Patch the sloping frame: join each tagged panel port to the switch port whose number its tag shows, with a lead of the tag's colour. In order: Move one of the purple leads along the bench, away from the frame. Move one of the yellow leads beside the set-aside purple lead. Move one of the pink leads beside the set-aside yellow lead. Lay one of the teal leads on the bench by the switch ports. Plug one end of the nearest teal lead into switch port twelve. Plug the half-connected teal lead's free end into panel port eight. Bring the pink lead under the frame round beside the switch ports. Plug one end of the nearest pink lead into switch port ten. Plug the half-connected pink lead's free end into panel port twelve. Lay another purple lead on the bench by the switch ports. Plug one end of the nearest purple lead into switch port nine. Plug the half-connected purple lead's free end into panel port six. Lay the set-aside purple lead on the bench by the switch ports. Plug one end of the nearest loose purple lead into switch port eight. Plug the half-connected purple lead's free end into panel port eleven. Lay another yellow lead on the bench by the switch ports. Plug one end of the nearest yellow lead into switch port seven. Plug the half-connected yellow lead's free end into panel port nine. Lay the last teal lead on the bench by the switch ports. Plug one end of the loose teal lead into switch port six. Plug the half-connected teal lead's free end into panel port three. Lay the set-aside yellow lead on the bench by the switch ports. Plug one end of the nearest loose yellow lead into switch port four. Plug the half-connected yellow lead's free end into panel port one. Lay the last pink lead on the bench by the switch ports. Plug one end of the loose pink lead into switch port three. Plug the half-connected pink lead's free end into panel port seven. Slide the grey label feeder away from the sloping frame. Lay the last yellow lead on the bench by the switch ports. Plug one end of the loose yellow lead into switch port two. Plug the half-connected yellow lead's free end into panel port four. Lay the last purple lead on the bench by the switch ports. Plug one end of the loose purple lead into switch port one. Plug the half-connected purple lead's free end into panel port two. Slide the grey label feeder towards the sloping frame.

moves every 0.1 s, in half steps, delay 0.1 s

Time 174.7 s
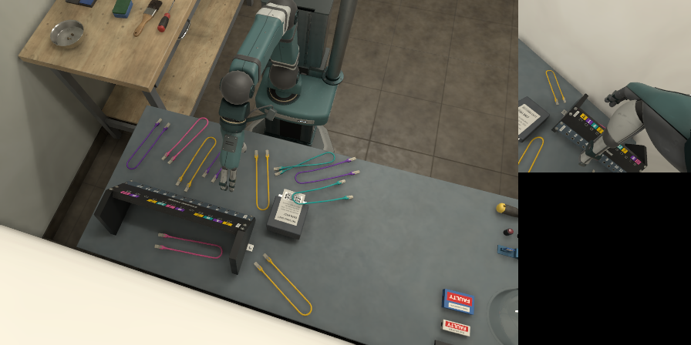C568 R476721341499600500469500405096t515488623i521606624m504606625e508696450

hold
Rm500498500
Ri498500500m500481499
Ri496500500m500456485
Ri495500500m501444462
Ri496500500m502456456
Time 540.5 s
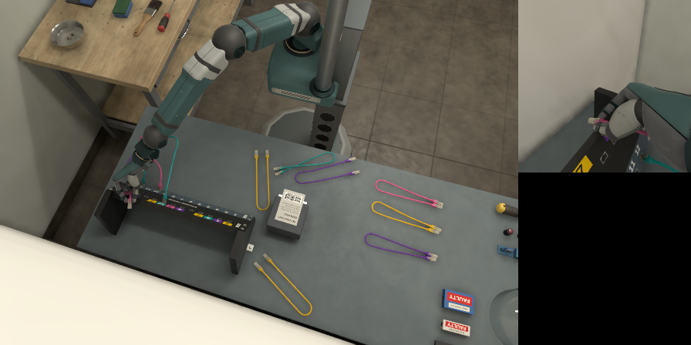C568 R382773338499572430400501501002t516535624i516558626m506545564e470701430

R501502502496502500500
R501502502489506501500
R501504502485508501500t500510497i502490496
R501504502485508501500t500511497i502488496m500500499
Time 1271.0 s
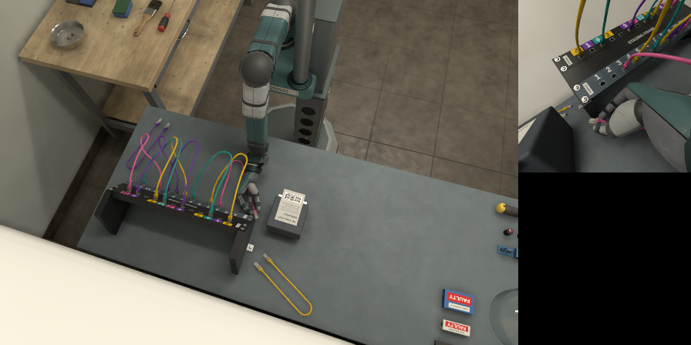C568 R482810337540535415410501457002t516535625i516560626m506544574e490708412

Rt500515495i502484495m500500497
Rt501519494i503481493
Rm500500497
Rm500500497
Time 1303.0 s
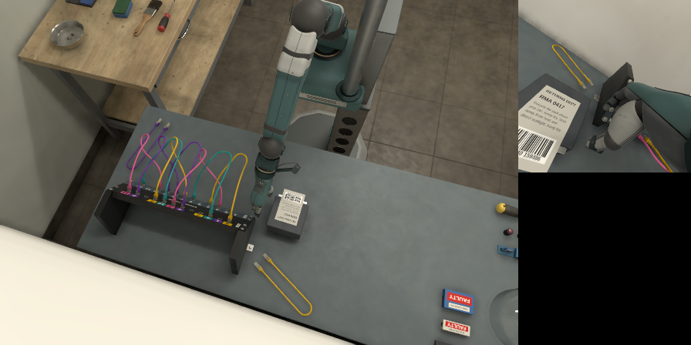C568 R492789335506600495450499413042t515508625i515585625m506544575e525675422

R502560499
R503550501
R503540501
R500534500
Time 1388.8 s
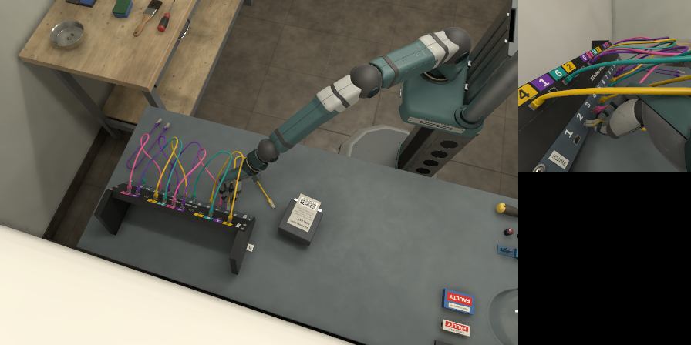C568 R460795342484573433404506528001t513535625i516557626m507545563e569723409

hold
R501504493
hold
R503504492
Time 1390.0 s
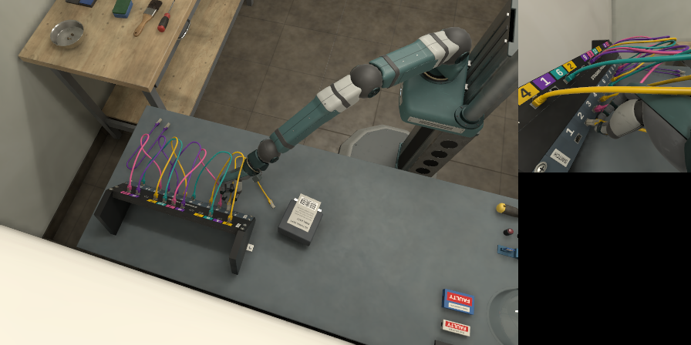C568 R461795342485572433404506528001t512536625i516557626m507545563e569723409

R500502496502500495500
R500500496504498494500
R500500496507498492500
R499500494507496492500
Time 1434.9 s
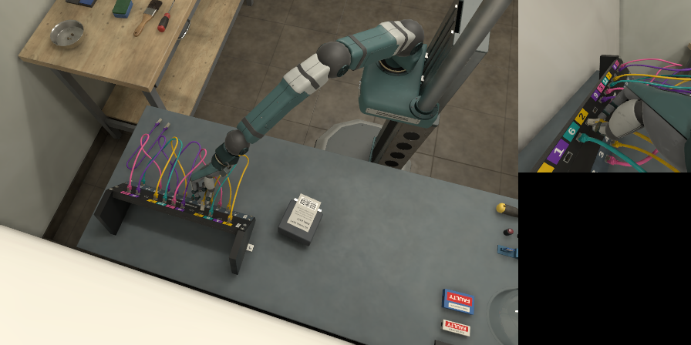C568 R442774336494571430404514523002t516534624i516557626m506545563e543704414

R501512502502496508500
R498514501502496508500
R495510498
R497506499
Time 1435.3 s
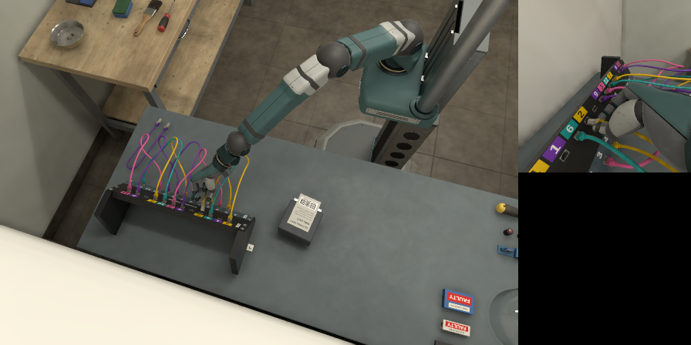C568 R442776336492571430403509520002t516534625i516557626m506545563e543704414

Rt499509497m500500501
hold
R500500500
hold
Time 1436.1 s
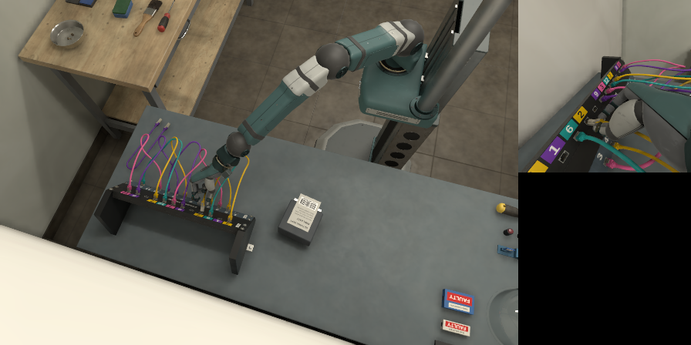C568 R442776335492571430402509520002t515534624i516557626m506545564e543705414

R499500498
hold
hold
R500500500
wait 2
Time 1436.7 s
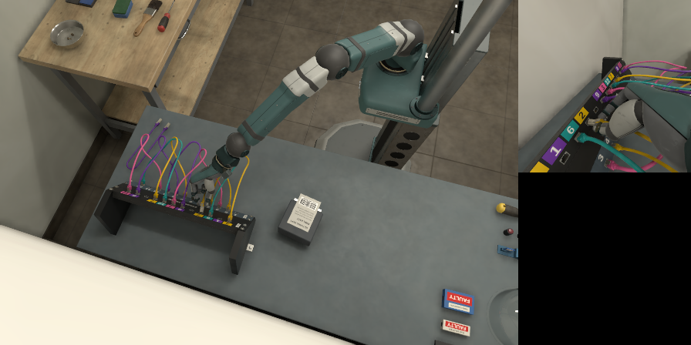C568 R441776335492571430402508520002t515534624i516557626m506545564e543706414

R500500500
R499502498
R497504499
R497502499
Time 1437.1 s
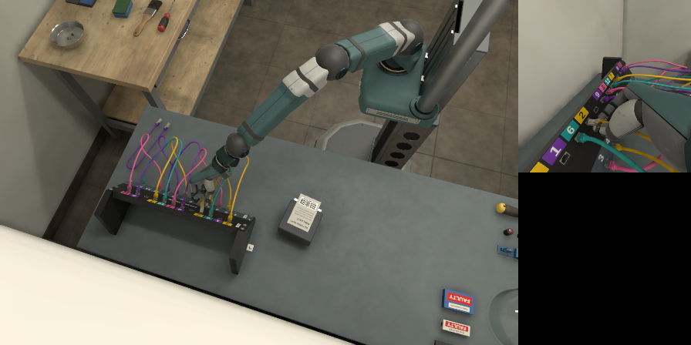C568 R441777335492571430402508520002t515534624i516557626m506545564e543706414

R497500499
R499500498
R499502498
hold
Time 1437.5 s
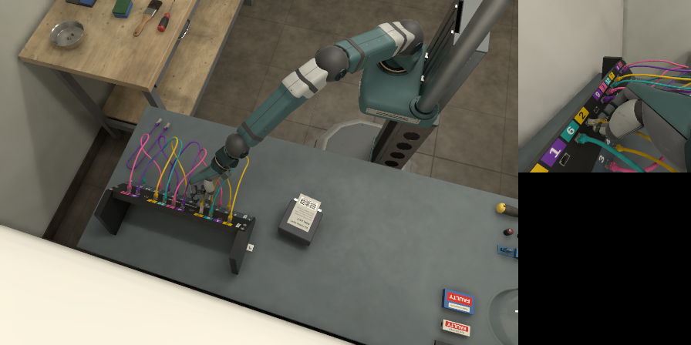C568 R441777334492571430402508520002t515534624i516557626m506545564e542707414

R500502500
hold
hold
hold
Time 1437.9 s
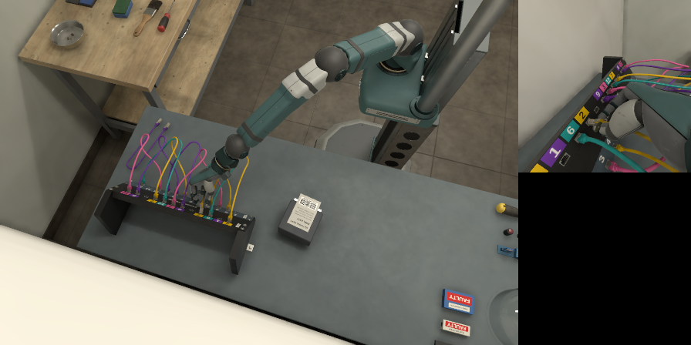C568 R441777334492571430402508520002t515534624i516557626m506545564e542708413

R500500500503500496500
R498500501505500491500
R497498499508498489500
R499498498510496493500
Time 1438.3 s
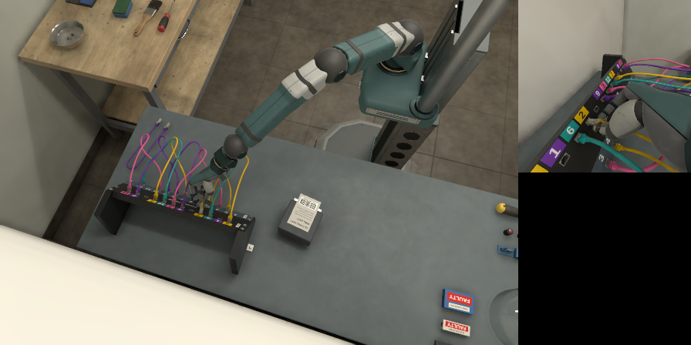C568 R441777334494572431403510520002t515534624i516557626m506545564e542709413

R499496498509496496500
R499498498507496497500
R499498498505496497500
R500498496504496498500
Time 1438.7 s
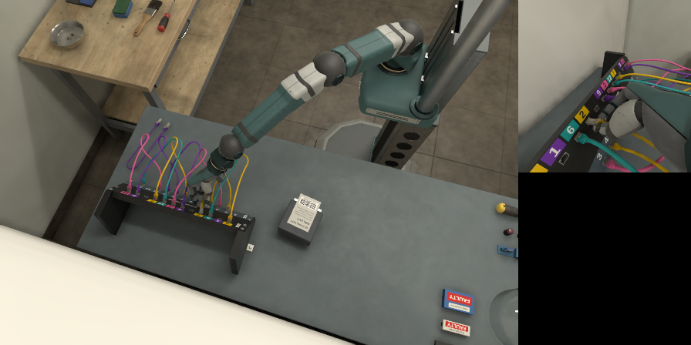C568 R441777334499577436403513518002t515534624i516557626m506545564e541712413

R500500496
R500502496502498499500
R502500495t501509498i502490497
Rt502510497i502488496m500500499
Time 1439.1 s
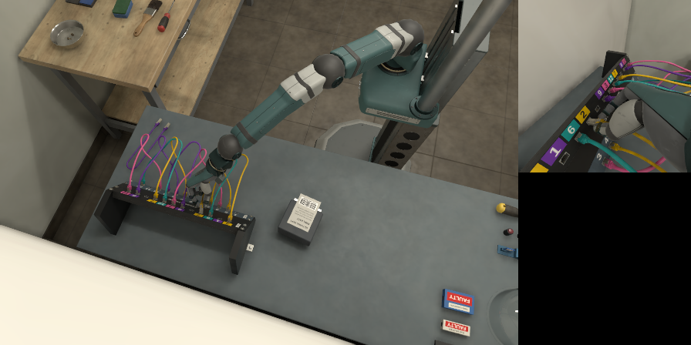C568 R440777334500578438402514517002t515535624i516558626m506545564e541714412

R502500495t502512497i502487496
Rt501514496i502485495
Rt502516495i503484494
Rt502517494i503483493
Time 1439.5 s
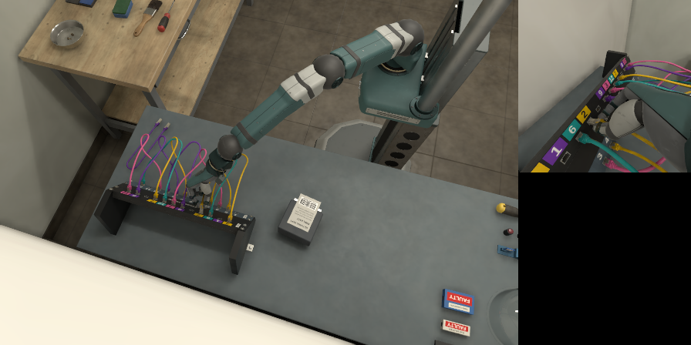C568 R441777333500578438402514517001t515535625i516557626m506545563e541714412

hold
hold
R501502497496502502500
R503502496493504503500
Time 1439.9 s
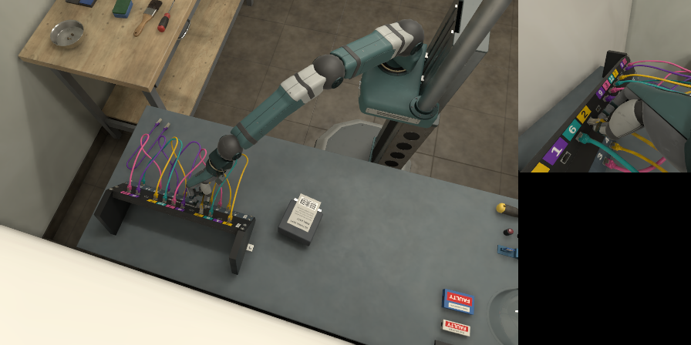C568 R441777333500578438402513517001t515535624i516557626m506545563e541714412

R503504496492504506500
R503504496492502506500
R504502498492502506500
R505504496491504504500
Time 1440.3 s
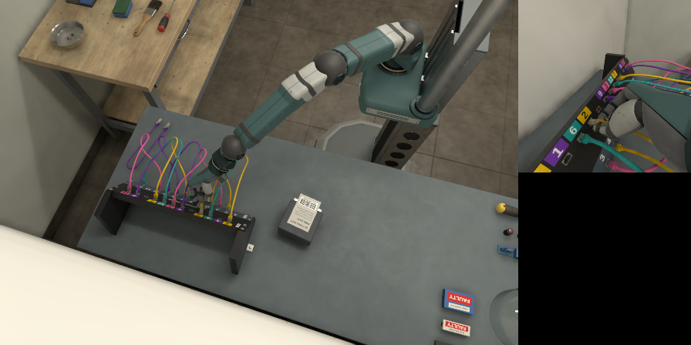C568 R441777333496574433402511518001t515535624i516557626m506545563e542711412

R505504496491504504500
R503502496492502506500
R503502496
hold
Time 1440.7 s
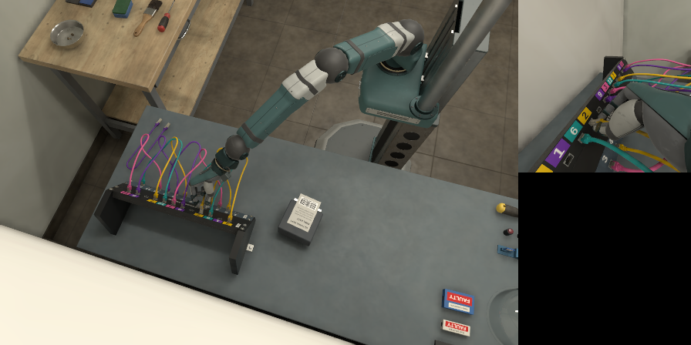C568 R441777333492570429402508520001t515535624i516557626m506545563e542709413

hold
R502502495498500501500
hold
R502502495498500501500
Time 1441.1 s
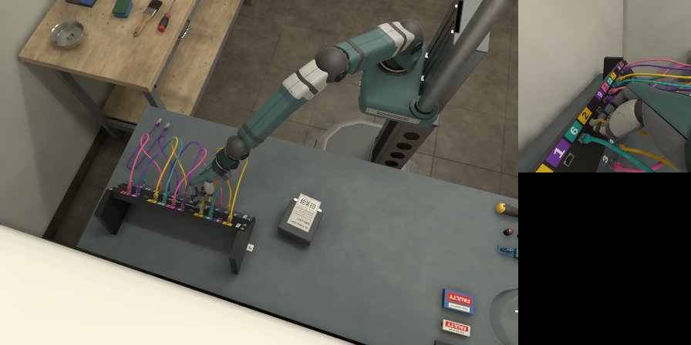C568 R441777333491570429402508520001t515535624i516557626m506545563e542708413

R502502495498500501500
R504502494496500502500
hold
R503502492496500502500
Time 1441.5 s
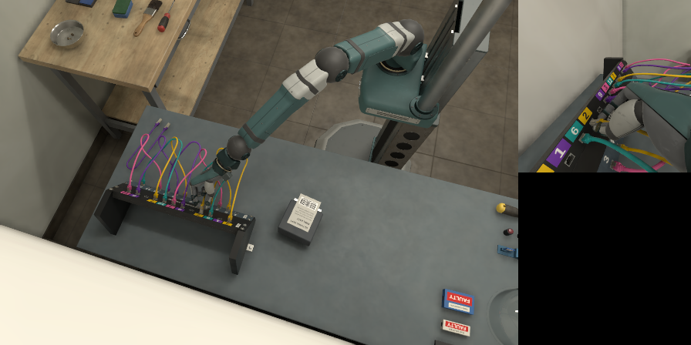C568 R441777333490568428402507520001t515535624i516557626m506545563e542708413

hold
hold
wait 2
R501502493
hold
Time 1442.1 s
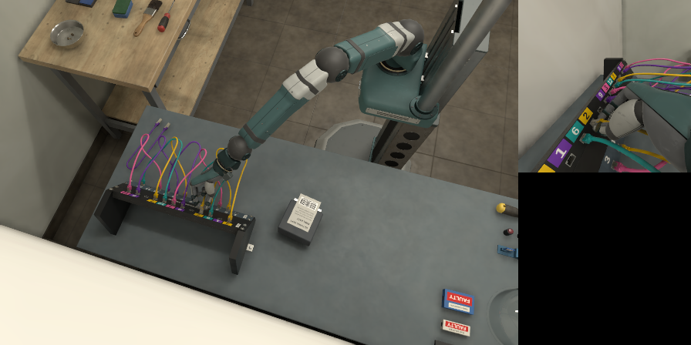C568 R441777332489568427402507520001t515535624i516557626m506545563e543708413

R501504493
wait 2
R502502495
R500502496t501511496i502488495m500500502
R500502496t500502499i500499499m500500504
R501502497t500496500i500506500m500498508
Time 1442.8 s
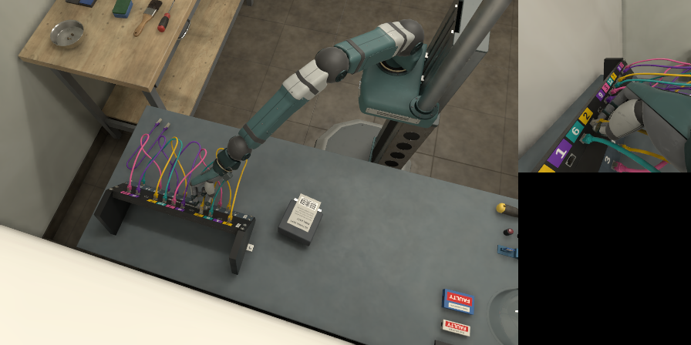C568 R441777332489568427402507520001t515535624i516557626m506545563e543708413

R503500501t499495500i499507500m500499509
R503500505498502501500t500495500i499506500m500500509
R503500507t500497500m499501508
R504502509i500501500
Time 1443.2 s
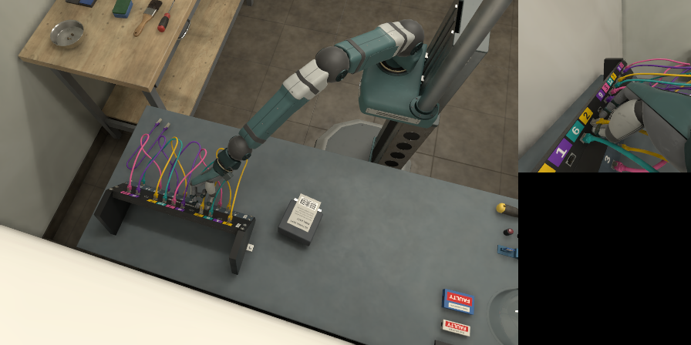C568 R441777333489567427402507521007t515531624i515563625m507543571e543707413

R505502511m499501504
R505502511498502501500i500499500
R504500509
R503502507
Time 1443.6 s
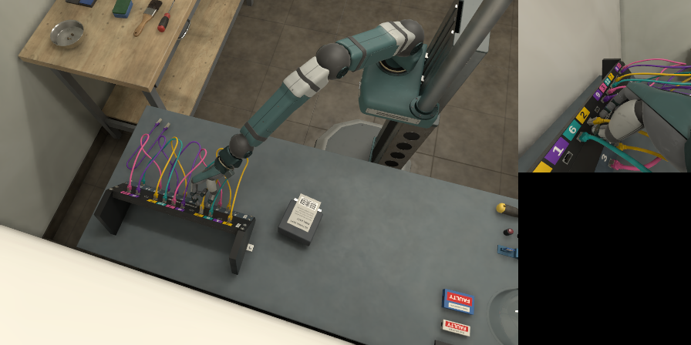C568 R442777334488567427403506521009t516530624i515565625m506544576e543705414

Rt499498501
Rm500500499
Rm501500499
Rt499506500i500495500m501500498
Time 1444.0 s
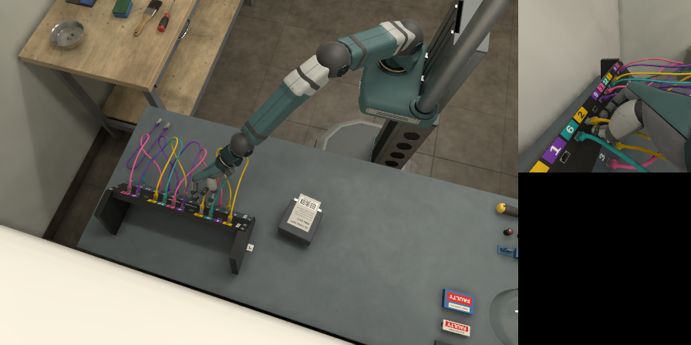C568 R442777335488566426403507522010t516529625i515564626m506544577e543704414

Rt500507500
Rt500507499i501494500
Rt500506500i501494500
Rt500506500i501494500
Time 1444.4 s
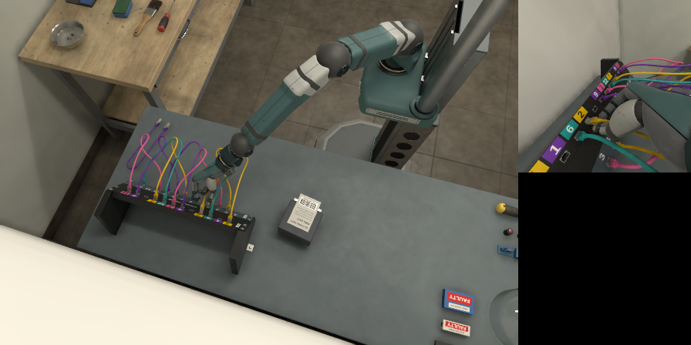C568 R442777335488566426403507522002t515535625i516559626m507544575e543704414

Rt500503499i500496499m499500499
Rt501509497i501491497m500499498
Rt501514495i502486495m500500497
Rt501515496i502486496m500500497
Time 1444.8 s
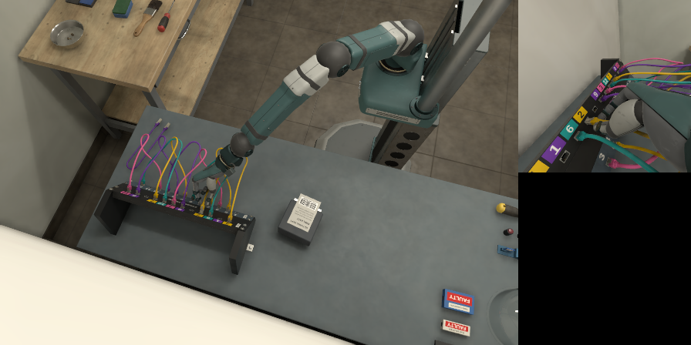C568 R442777336488566426403507522000t515536625i516557626m506544574e543704414

Rm500500497
R501498497t501512497i502489497m500500497
R502496495t501513496i502488496m500500497
R501494493t501514495i502487495m500500497
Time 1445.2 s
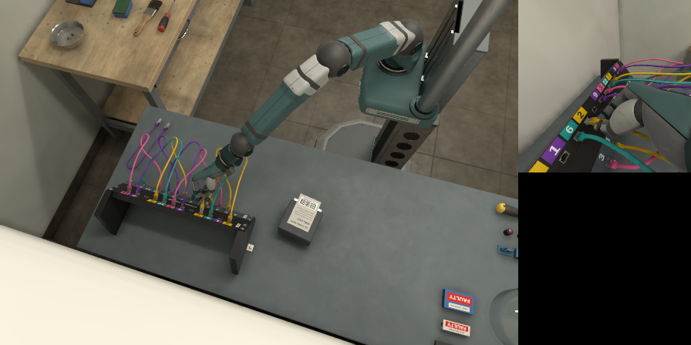C568 R442777336488566426403506522000t515538625i516555626m506544571e543704414

R502494490500498500500m500500497
R501498488m500500497
R501500488
R502502490m500500497
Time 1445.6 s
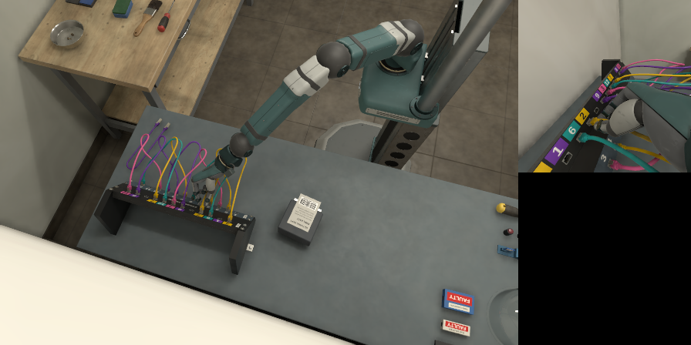C568 R442776335488566426403506522000t515538625i516555626m506544568e543704414

R502502490
R501504488
R501504488m500500497
R501504488
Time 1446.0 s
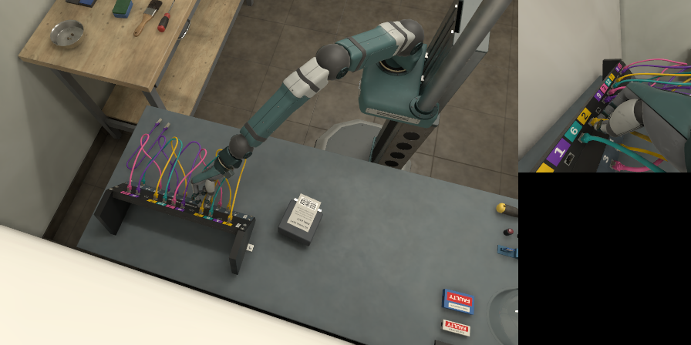C568 R442776334488566426402506521000t514538625i516554626m506545565e543706413

hold
hold
R503500496
R503496501
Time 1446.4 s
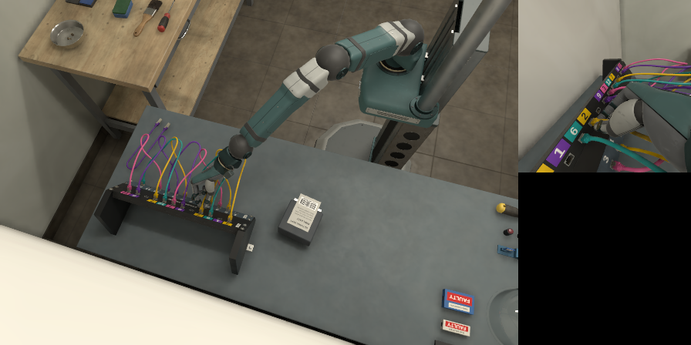C568 R442776333488566426403507521000t514538625i516554626m506545563e543706413

R501496502
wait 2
Rt502511496i502490496m500500501
R502494499t501502499i500499499m500501503
R504484500t501493500i499509500m500497506
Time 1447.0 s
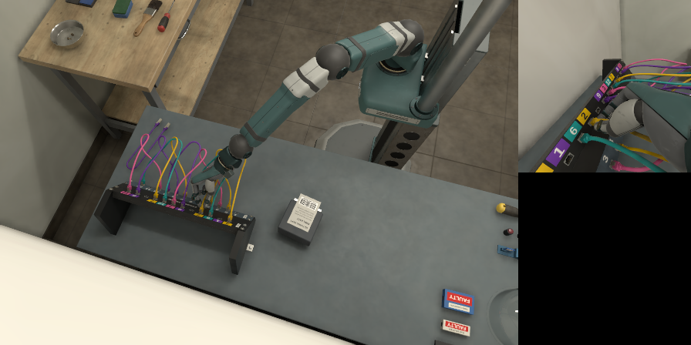C568 R442776334488567426403506521000t514538625i516554626m506545564e543705414

R507470501t501489500i499512500m500499506
R512456503t501489499i499512499m500499505
R516454506t500493500i499507500m500500503
R515456504t500498500m500500502
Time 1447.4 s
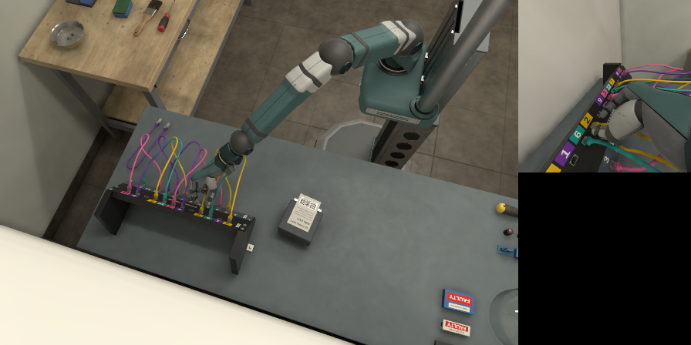C568 R443770334488566426402506521012t515528624i515566625m507544570e544701414

R512466503m500500502
R508482503m500500502
R503494501i500499500m500500502
Rm500500502
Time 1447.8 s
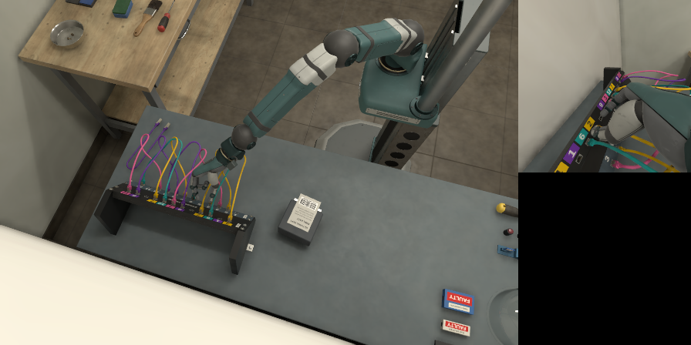C568 R445764335488566426402506521014t515527625i515568626m507543572e547695416

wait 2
R503484505
R506466513
R508448521500502500500
R509444529500504500500
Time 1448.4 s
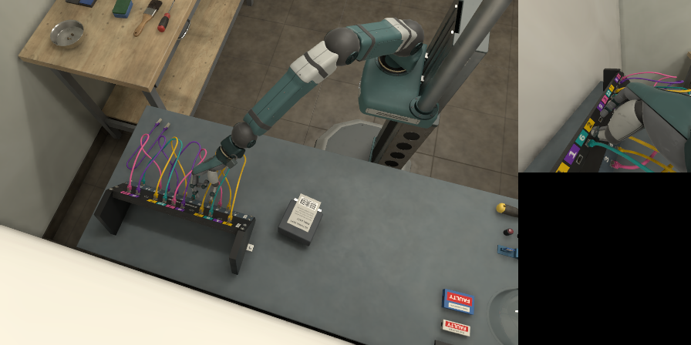C568 R446761336488566426402506521013t515527625i515567625m507543574e548692417

R512450549500506500500
R520464575500508500500
R526480603500510500500
R532492620500514500500
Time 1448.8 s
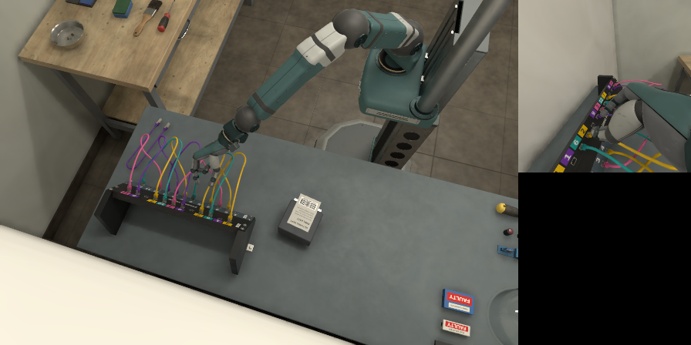C568 R448751346485566426403506525013t515527625i515567625m507543574e553681423

R532500629500516500500
R531502631502516499500
R531506631504516498500
R528512630504516498500
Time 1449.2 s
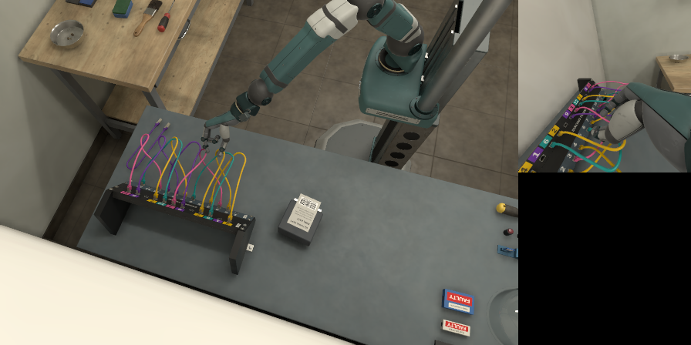C568 R453750368479565428406506533013t515527625i515567625m507543574e561669435

R518530628507516497500
R508552620511514495500
R494578605516510492500
R483594590519504489500
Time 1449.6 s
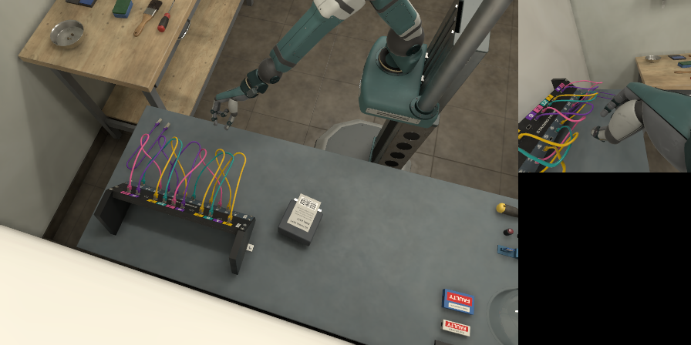C568 R458756398471569434411506545013t515527625i515567625m507543574e564664443

R475602578519502489500
R472602573519500489500
R476590562515498491500
R481574553514498491500
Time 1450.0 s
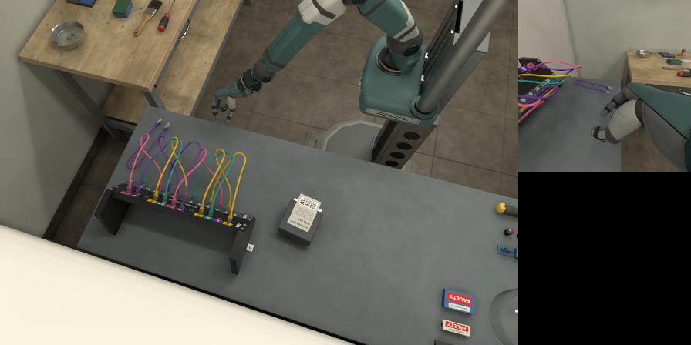C568 R454776414476579444412507547013t515527625i515567625m507543574e553672446

R487554539510498493500
R490536527
R494518516504500498500
hold
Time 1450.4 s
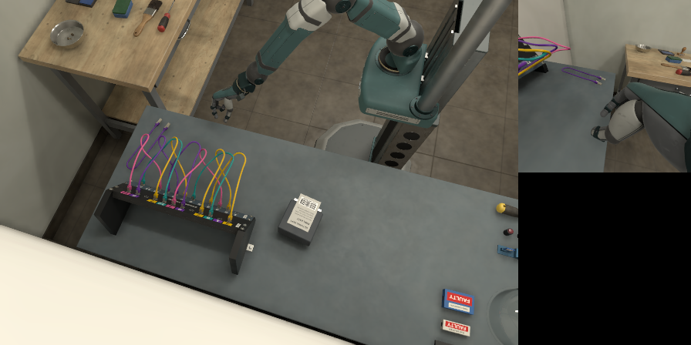C568 R451788422480584450412507547013t515527625i515567625m507543574e546679448

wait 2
R500500500
hold
Rt500499500i500502500
Rt500491502i500511502
Rt500477502i500524502
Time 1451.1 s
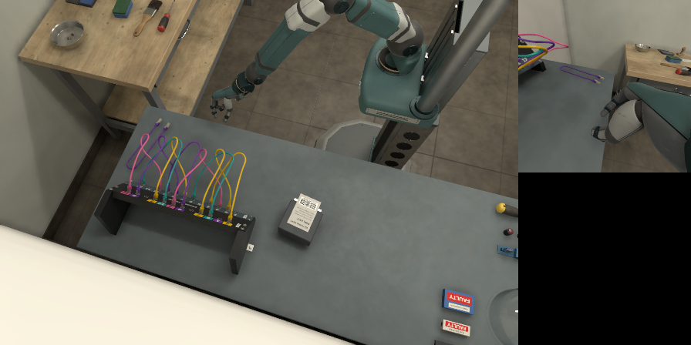C568 R451790423481585450412507547013t515527625i515567626m507543574e545679448

Rt500468499i500530499
Rt500469497i500528496
hold
hold
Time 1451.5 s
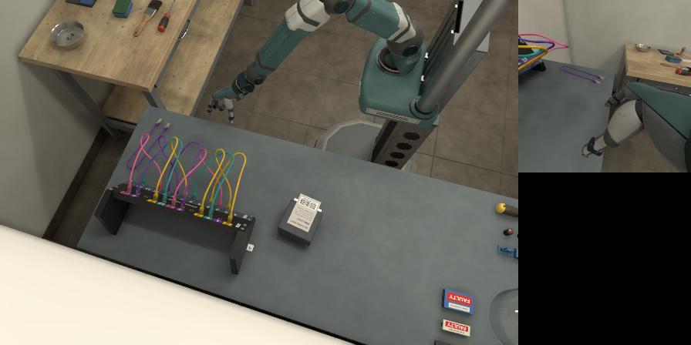C568 R451790423481585450412507547057t515498625i515597626m507543574e545679448

hold
hold
hold
B505500500
B516500500
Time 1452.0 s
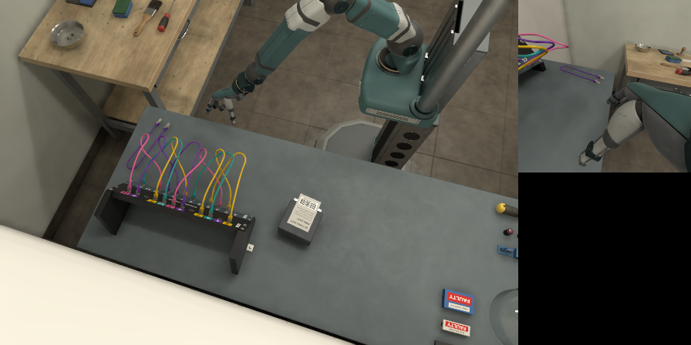C568 R451790423481585450412507547071t515488623i515606624m507543574e545679448

B531500500
B544500500
B554500500
B560500501
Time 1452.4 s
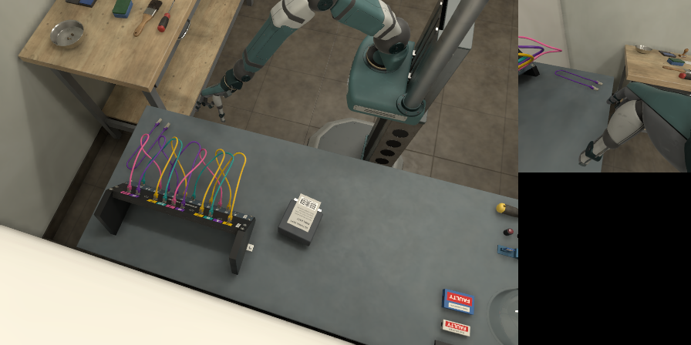C568 R438790427481585450412507547071t515488623i515606624m507543574e535679451

B564500501
B564500501
B562500500
B556500500
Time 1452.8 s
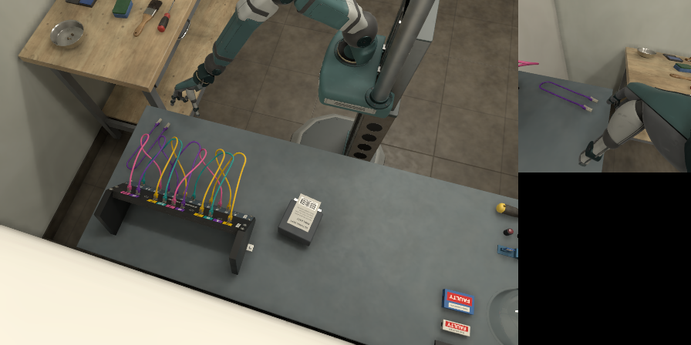C568 R416790434481585450412507547071t515488623i515606624m507543574e510679459

B547500500
B534500500
B521500500
hold
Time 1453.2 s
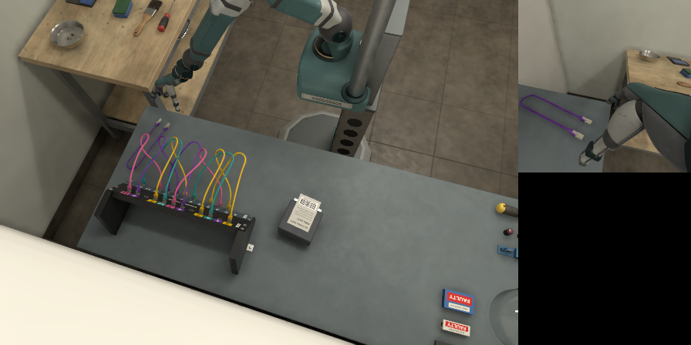C568 R395790440481585450412508547071t515488623i515606624m507543574e491679465

hold
hold
hold
hold
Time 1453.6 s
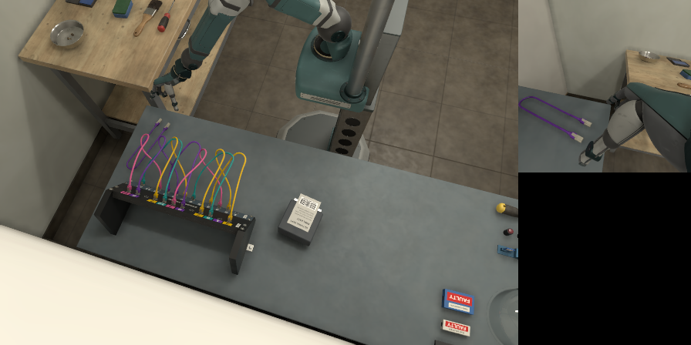C568 R395790440481585450412507547071t515488623i515606624m507543574e489679465

R500516500498500501500t500512502i500493502
R499532498498502501500t500516501i500489502
R497554499496504502500t500515499i500485501
R497562499495504504500t500510494i500488496
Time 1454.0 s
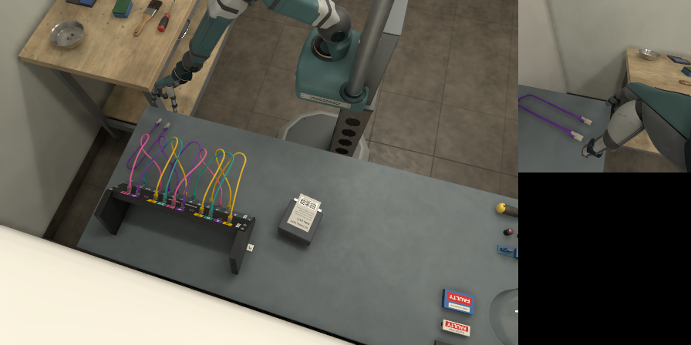C568 R394794440480584450412507547055t515500625i515597626m507543574e488681465

R500556500t500504495i500492493
R499540498497502504500t500502496i500497495
R500522500t500502502i500497500m500500499
Rt502500499i500500499m499500500
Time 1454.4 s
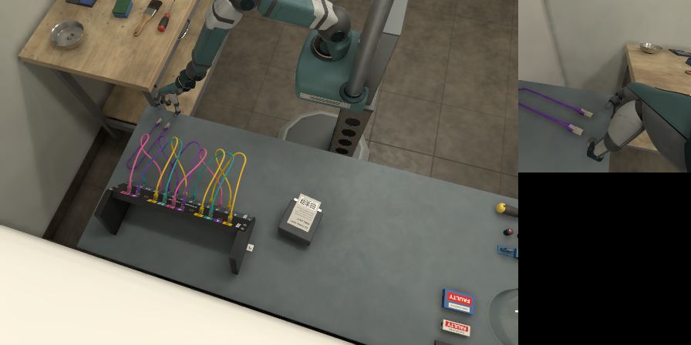C568 R394804440477583448413507549043t515507620i515586620m507543574e482688464

Rt499500499
Rt498500498m500500501
Rt499500499
hold
